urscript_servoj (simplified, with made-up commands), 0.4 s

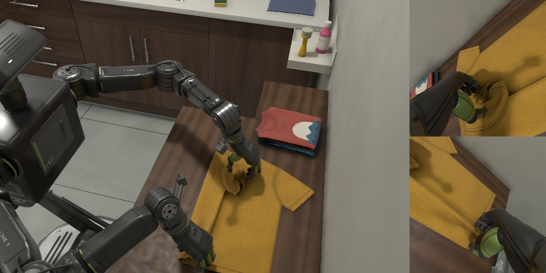R joints 83 36 -75 91 -116 86 -127, 557 -150 34, -21 1 -98, 98 0 -21, 41, tips 15 18 124, 21 75 125, 4 74 125, -12 74 122, -28 76 109. L joints 89 27 -83 69 70 -77 42, 624 155 33, -22 0 -98, -98 0 22, 45, tips 15 -16 124, 21 -77 125, 4 -76 125, -13 -76 122, -29 -76 110. Torso joints 326. Base. Camera 709 -614 933, -18 70 -70, 97 26 1
right: servoj([1.4421, 0.6211, -1.3066, 1.5931, -2.0247, 1.4932, -2.2126])
right: rq_move(145)
right: set_thumb([0.015, 0.018, 0.124])
right: set_index([0.021, 0.075, 0.125])
right: set_middle([0.004, 0.074, 0.125])
right: set_ring([-0.012, 0.074, 0.122])
right: set_little([-0.028, 0.076, 0.109])
left: servoj([1.5531, 0.4800, -1.4523, 1.2087, 1.2304, -1.3496, 0.7404])
left: rq_move(135)
left: set_thumb([0.015, -0.016, 0.124])
left: set_index([0.021, -0.077, 0.125])
left: set_middle([0.004, -0.076, 0.125])
left: set_ring([-0.013, -0.076, 0.122])
left: set_little([-0.029, -0.076, 0.110])
set_torso([0.326])
set_base([0.000, 0.000, 0.0000])

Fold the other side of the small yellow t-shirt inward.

right: servoj([1.4409, 0.6196, -1.3111, 1.5878, -2.0654, 1.4590, -2.2111])
right: rq_move(148)
right: set_thumb([0.015, 0.019, 0.125])
right: set_middle([0.004, 0.075, 0.126])
right: set_ring([-0.012, 0.075, 0.122])
right: set_little([-0.027, 0.077, 0.109])
left: servoj([1.5520, 0.4766, -1.4547, 1.2071, 1.1919, -1.3155, 0.7489])
left: rq_move(137)
left: set_thumb([0.015, -0.017, 0.124])
left: set_index([0.021, -0.076, 0.125])
left: set_middle([0.004, -0.077, 0.125])
left: set_little([-0.028, -0.079, 0.109])
set_base([0.000, 0.000, -0.0002])
